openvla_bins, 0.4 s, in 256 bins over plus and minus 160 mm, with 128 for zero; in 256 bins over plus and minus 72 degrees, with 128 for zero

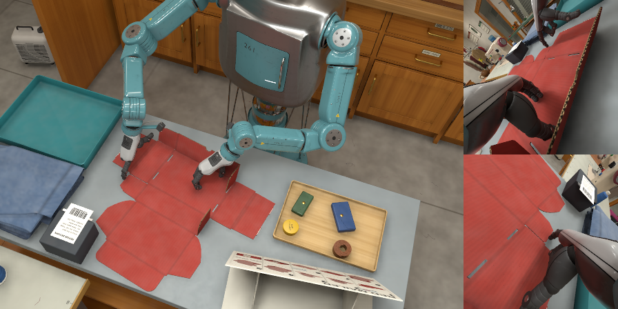R -313 9 1581, 12 27 96, -52 84 -17, 96, tips 15 -36 106, 17 131 106, 5 40 64. L -72 81 1548, -4 58 82, 89 -35 30, 67, tips 15 -6 124, 21 -88 125, 4 -89 125. Base. Camera 1337, 3 -57 -82

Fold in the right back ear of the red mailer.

122 128 135 95 167 100 255 128 128 128 128 128 128 128 128 128 128 128 128 128 128 128 138 128 129 129 128 128 128 128 128 128 128 128 128
